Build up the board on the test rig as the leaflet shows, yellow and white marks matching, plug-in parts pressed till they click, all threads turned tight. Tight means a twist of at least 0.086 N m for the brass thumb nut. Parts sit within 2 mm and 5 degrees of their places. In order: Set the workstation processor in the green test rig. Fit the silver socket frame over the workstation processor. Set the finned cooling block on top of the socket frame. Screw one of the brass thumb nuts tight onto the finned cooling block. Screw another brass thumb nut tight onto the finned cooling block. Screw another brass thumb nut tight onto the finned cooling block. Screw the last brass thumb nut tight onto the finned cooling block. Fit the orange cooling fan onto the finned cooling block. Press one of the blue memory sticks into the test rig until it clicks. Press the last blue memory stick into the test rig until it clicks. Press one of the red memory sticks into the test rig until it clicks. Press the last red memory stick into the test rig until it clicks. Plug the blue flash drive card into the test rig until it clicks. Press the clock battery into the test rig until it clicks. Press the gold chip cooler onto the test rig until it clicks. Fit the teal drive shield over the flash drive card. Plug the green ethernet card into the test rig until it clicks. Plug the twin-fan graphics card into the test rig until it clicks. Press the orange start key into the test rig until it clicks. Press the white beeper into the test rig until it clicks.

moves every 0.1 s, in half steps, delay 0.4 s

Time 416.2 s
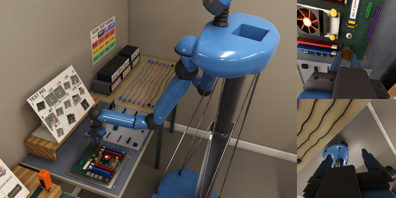C535 R579770694500600500577500564094e608734623 L437777524500600500405500532033e517728525

hold
hold
hold
L501510502
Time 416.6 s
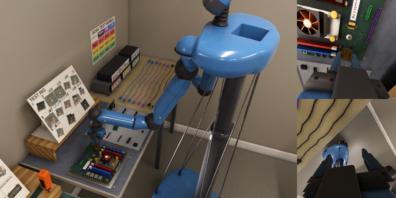C535 R579770694500600500577500564094e608734623 L437777524500600500405500532033e517728525

L501520502
L500520500
L500514500
L502512499
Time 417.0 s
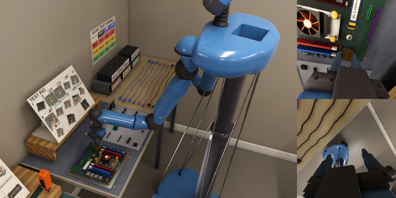C535 R579770694500600500577500564094e608734623 L437777524500600500405500532033e517728525

L502512499
hold
hold
L500506500
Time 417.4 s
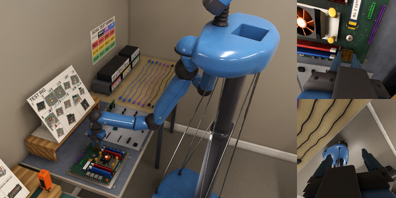C535 R579770694500600500577500564094e608734623 L437781524500600500405500532033e517728525

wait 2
L500512500
L500518500
L500526500
L500532500
L500536500
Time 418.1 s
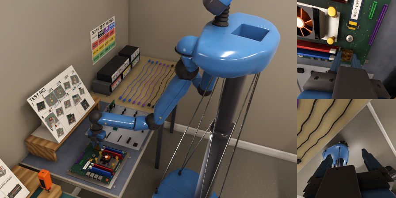C535 R580770694500600500577500564094e608734623 L437782524500600500405500532033e517728525

L500540500
L500542500
L500540500
L500532500
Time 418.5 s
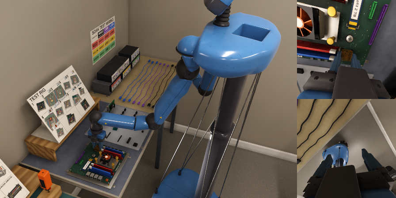C535 R580770694499600500577501564094e608734623 L437783524499600500405499532033e516727525

L500524500
L500516500
L500510500
L500506500
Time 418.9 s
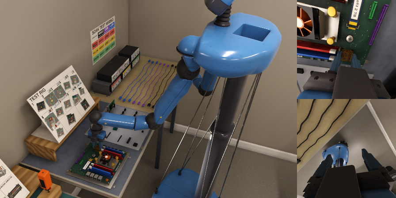C535 R581770694499600500577501564094e608734623 L437783524499600500405499532033e516727525

L500504500
hold
hold
L500502500499500498510
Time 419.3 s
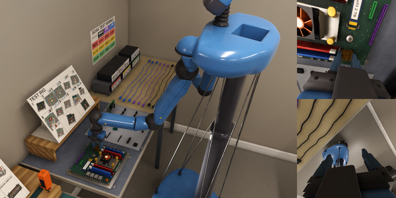C535 R580770694500600500577500564094e608734623 L437783524500600500405500532033e517728525

L500502500499500498504
hold
hold
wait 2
L500502500
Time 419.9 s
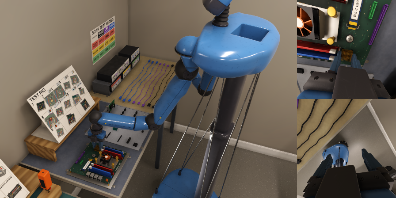C535 R579770694500600500577500564094e608734623 L437783524500600500405500532037e517728525

hold
hold
L500482500
L502460506
L508454527
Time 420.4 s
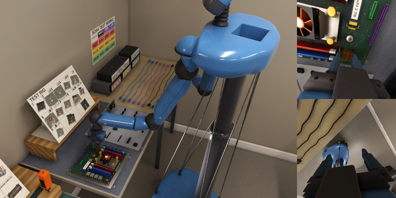C535 R579770694500600500577500564094e608734623 L437783524500600500405500532037e517728525

L518464553500496500500
L529486581500494500500
L535504600502492499503
L535512607502492499500
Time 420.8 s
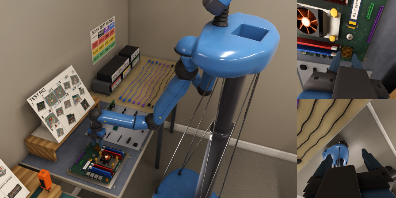C535 R579770694500600500577500564094e608734623 L437777525500600500405500532037e517728525

L537514606500492500500
L537514606500492500500
L537514606502492499500
L535514602502492499500
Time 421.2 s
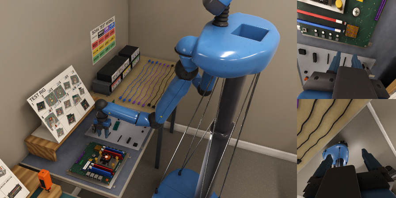C535 R579770694500600500577500564094e608734623 L445775547500600500404500527037e522729531

L532516595502492499500
L527514582502494499500
L522512569500496500500
L516508552500496500500
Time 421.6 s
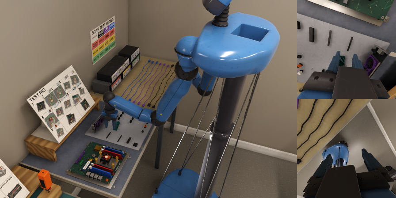C535 R579770694500600500577500564094e608734623 L453778570500600499402500521040e525730537

L514506535
L507504519
hold
hold
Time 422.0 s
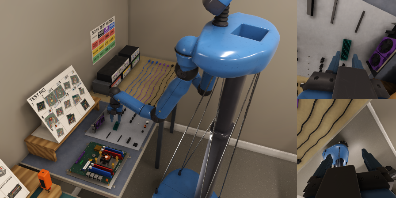C535 R579770694500600500577500564094e608734623 L458781586500600499401501517040e525729543

hold
hold
L500518500
L502536499
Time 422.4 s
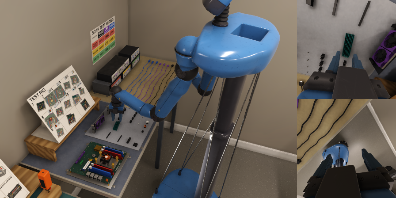C535 R579770694500600500577500564094e608734623 L459782588501600499401501516040e525728544

L501538497
L499530498
L500516500
hold
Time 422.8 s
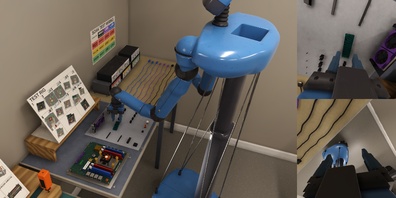C535 R579770694500600500577500564094e608734623 L459786588501600500401501516040e525729544

hold
L500498500501500502460
hold
hold
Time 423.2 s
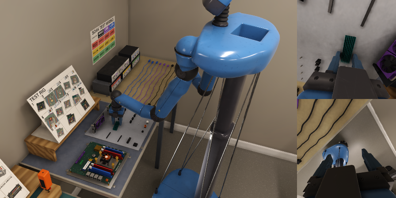C535 R579770694500600500577500564094e608734623 L459790588501600500401501516040e525729543

hold
hold
hold
hold
hold
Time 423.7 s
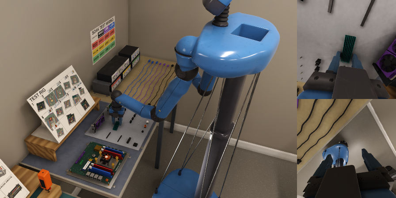C535 R579770694500600500577500564094e608734623 L459790588500600500401500516027e525729543

L500478494
L495458481
L481462445500504500500
L470472411499506498500
L464478392499506498500
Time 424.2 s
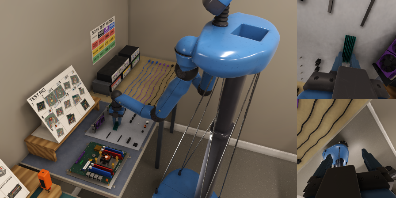C535 R579770694500600500577500564094e608734623 L459789588500600500401500516027e525729543

L460478385500506500500
L460480385500506500500
L461482382498506501500
L461486382498506501500
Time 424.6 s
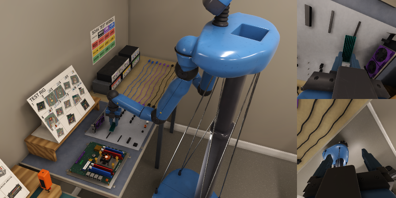C535 R579770694500600500577501564094e608734623 L454781574500600500402500519027e525730539

L459490383498506501500
L459496383498506501500
L459500383498506501500
L460502385498506501500
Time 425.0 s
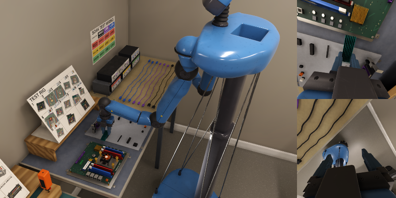C535 R579770694500600500577500564094e608734623 L445777548500600501403500524027e523730532

L462502390
L467504403498504501500
L472506421498506501500
L479504441
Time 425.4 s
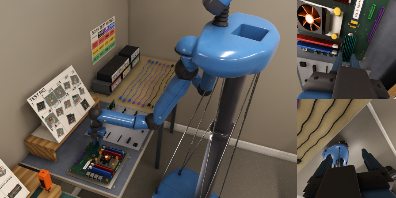C535 R579770694500600500577500564094e608734623 L437777522501600500404500529027e517728525

L486502458
L492502479
hold
hold
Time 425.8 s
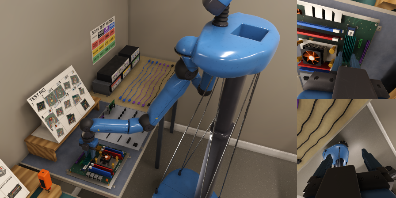C535 R579770694500600500577500564094e608734623 L430778501501600500405501532027e508723517

hold
hold
hold
hold
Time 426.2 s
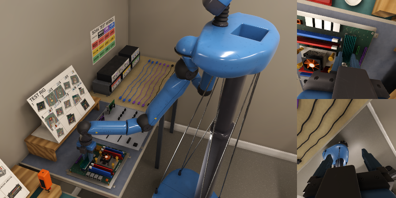C535 R579770694500600500577500564094e608734623 L428779498500600500405500532027e506722515

L500510500500502500500
L500520500
L500520500
L500516500
L500512500
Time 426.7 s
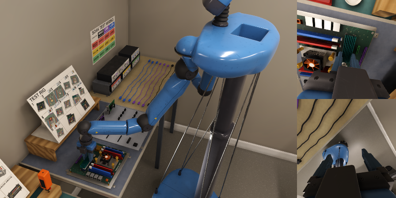C535 R579770694500600500577500564094e608734623 L428780498501600500405501532027e506722515

L500510500
L500506500
hold
L500506500502500499500
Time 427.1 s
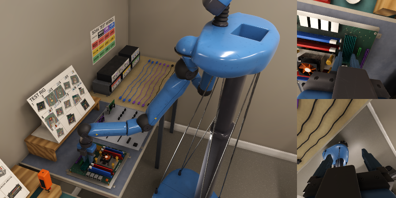C535 R579770694500600500577500564094e608734623 L428784498501600500405501533027e506722515

hold
hold
L500512500
L500518500
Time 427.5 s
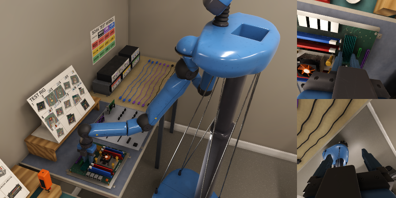C535 R580770694499600500577500564094e608734623 L428784498500600500405500533027e506721515

L500526500
L500534500
L500538500
L500542500
hold
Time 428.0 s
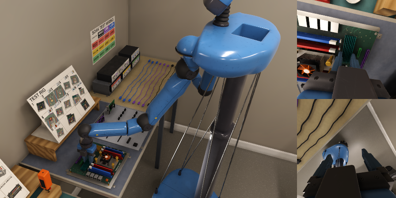C535 R580770695499600500577501564094e608734623 L428784498500600499405500533027e505721515

L500540500
L500532500
L500524500
L500516500
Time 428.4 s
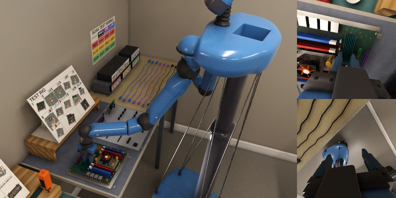C535 R581770695499600500577501564094e608734623 L428784498499600500405500533027e505721515

L500510500
L500506500
L500504500
hold
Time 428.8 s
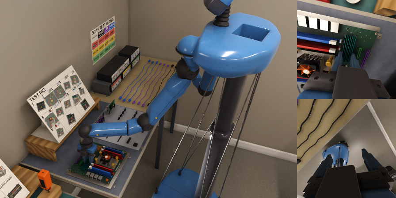C535 R580770694499600500577501564094e608734623 L428784498500600500405500533027e506722515

hold
L500504500502500499510
L500504500502500499505
hold
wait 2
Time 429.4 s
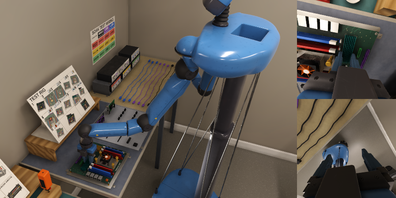C535 R580770694500600500577500564094e608734623 L428784498500600500405500533027e506722515

L500498500500500500500
hold
hold
L500500500
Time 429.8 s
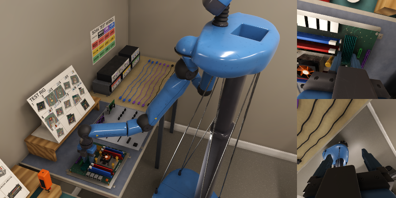C535 R579770694500600500577500564094e608734623 L428785498500600500405500533032e506722515

hold
hold
L500476500
L501452504500504500500
L505448530500522500500
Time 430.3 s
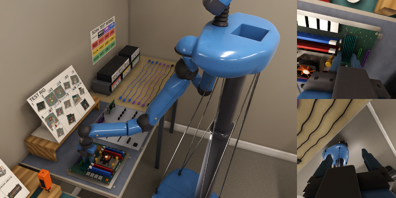C535 R579770694500600500577500564094e608734623 L428784498500600500405500533032e506722515

L509456561500542500497
L511470588500562500500
L513484606499576498500
L514490615499580498500
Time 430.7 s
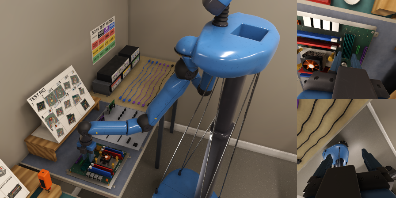C535 R579770694500600500577500564094e608734623 L428776500500600500408500539032e507722516

L514490615502580499493
L515490612502580499500
L513490611502580499500
L513490611502580499500
